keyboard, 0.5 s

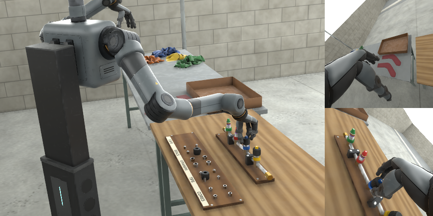R 311 740 1614, 1 100 -2, 72 1 69, 39, tips 17 18 124, 26 74 124, 6 75 124, -13 40 67. L -217 310 2185, 0 100 0, -61 0 -79, 96, tips 17 13 122, 29 -106 123, 6 -107 125, -18 -107 121. Base. Camera 841, -2 34 94, 100 7 0

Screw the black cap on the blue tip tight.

R> a1 r1 s2 q50 j1 x14 thumb 0 8 0 index -1 -6 0 middle 0 -7 0
